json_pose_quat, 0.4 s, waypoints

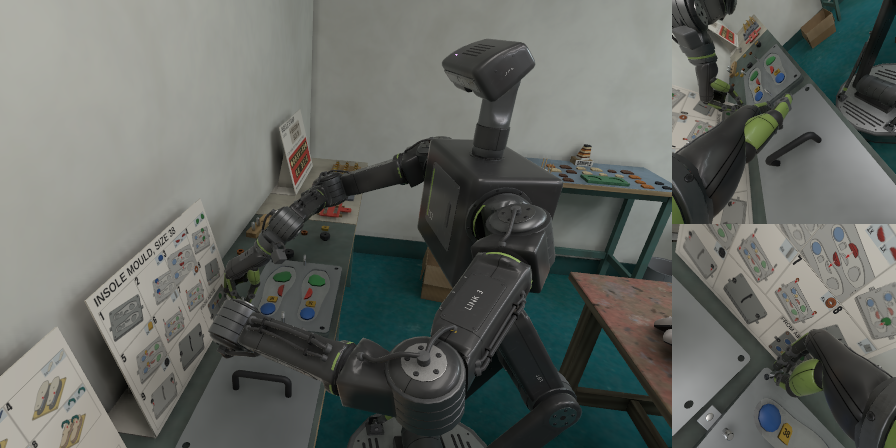R 534 -49 80, 0 -1 -100, 100 5 0, 3, tips 15 37 124, 24 53 126, 6 56 126, -10 42 58, -22 41 52. L 465 184 82, 0 -1 -100, 21 98 -1, 0, tips 65 -95 79, 23 -80 105, 5 -84 111, -13 -78 106, -31 -68 91. Base. Camera 417 799 699, -10 -89 -44, -99 9 5
{"right": {"position": [0.534, -0.049, 0.080], "rotation": [0.001, 0.689, 0.725, -0.004], "gripper": 0.003, "thumb": [0.015, 0.037, 0.124], "index": [0.024, 0.053, 0.126], "middle": [0.006, 0.056, 0.126], "ring": [-0.010, 0.042, 0.058], "little": [-0.022, 0.041, 0.052]}, "left": {"position": [0.465, 0.184, 0.082], "rotation": [0.001, 0.107, 0.994, -0.004], "gripper": 0.000, "thumb": [0.065, -0.095, 0.079], "index": [0.023, -0.080, 0.105], "middle": [0.005, -0.084, 0.111], "ring": [-0.013, -0.078, 0.106], "little": [-0.031, -0.068, 0.091]}, "base": [0.000, 0.000, 0.000]}

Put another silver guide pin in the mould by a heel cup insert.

{"right": {"position": [0.534, -0.048, 0.071], "rotation": [0.001, 0.689, 0.725, -0.001], "gripper": 0.000, "thumb": [0.016, 0.045, 0.122], "index": [0.023, 0.049, 0.124], "middle": [0.006, 0.051, 0.124], "little": [-0.022, 0.042, 0.052]}, "left": {"position": [0.464, 0.183, 0.082], "rotation": [0.001, 0.107, 0.994, -0.003], "thumb": [0.065, -0.096, 0.079], "middle": [0.004, -0.085, 0.111], "little": [-0.032, -0.069, 0.091]}}
